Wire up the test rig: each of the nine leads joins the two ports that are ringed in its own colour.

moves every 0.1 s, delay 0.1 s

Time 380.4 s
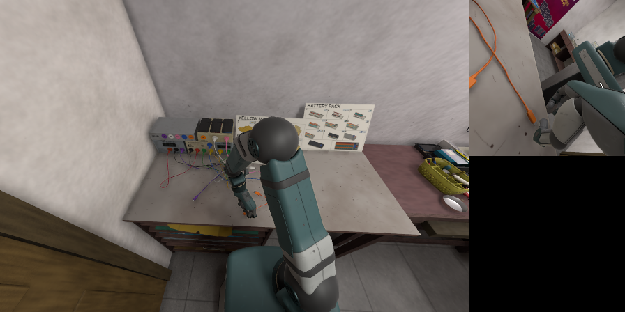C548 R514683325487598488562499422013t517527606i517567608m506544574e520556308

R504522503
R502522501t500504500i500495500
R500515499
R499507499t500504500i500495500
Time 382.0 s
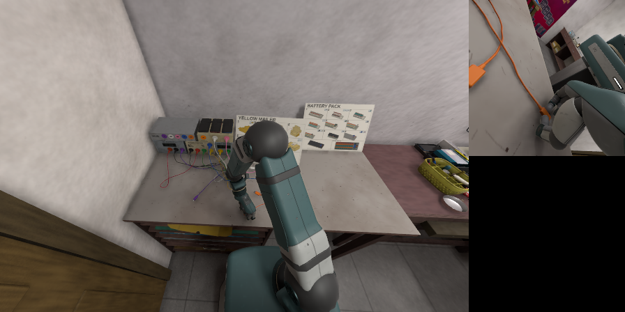C548 R514693325487598488561499421002t518534606i519557607m506544570e518562314

R501499500494492506500t500503498i500496498m500500497
R502499500490487510500t500502499i500498499m500500497
R501500501486484513500m500500497
R501500501482482514500t500501499i500499499m500501499
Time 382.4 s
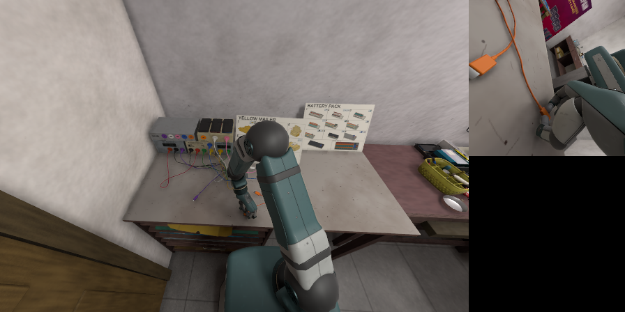C548 R514692325479595476572498430002t518534606i518557608m506544566e519563315

R501500501480483513500m500500501
R501500501478485513500m500500502
R501501501478488512500
R500501501481491509500
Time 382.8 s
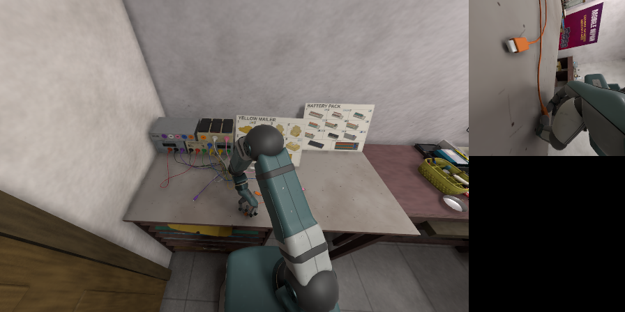C548 R514691324471579445586496449002t518534606i518558607m506544566e519571322

R500500501486494506500
R500500500492497504500
hold
hold
